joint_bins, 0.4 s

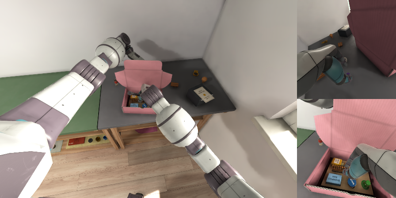R joints 34 9 -52 104 4 -75 60, 587 192 59, 1 33 -94, 100 5 3, 0, tips 22 48 153, 24 69 154, 9 56 79. L joints 70 21 -38 30 80 -94 -80, 794 267 67, -26 -2 -97, -11 99 1, 21, tips 22 -29 153, 22 -87 155, 9 -54 93. Torso joints 558. Base. Camera 115 18 711, 59 15 -79, 25 -97 0

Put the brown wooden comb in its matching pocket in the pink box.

127 128 128 126 127 130 128 0 128 128 128 128 128 128 128 128 128 128 128 128 127 128 128 128 45 128 128 128 128 128 128 128 128 128 128 128 128 128
